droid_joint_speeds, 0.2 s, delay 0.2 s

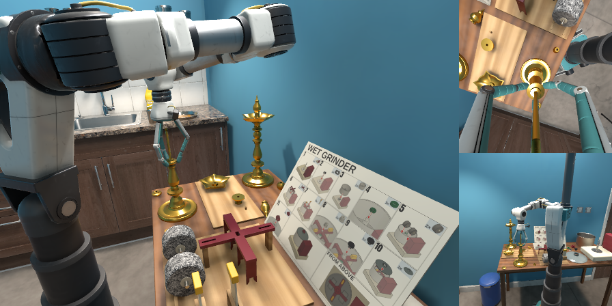R joints 99 41 -106 122 -91 78 141, 364 -86 201, 0 0 -100, -49 87 0, 36, tips 0 -24 199, 21 12 199, -21 12 199. Torso joints 406. Base. Camera -297 -559 509, 87 34 -35, 34 -94 -5

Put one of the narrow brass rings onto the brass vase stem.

[0.00, 0.00, 0.00, 0.00, 0.00, 0.00, 0.00, 0.76, 0.000, -0.005, 0.000, 0.011, 0.006, 0.002, -0.005, 0.002, 0.001, 0.000, 0.000, 0.000, 0.00]
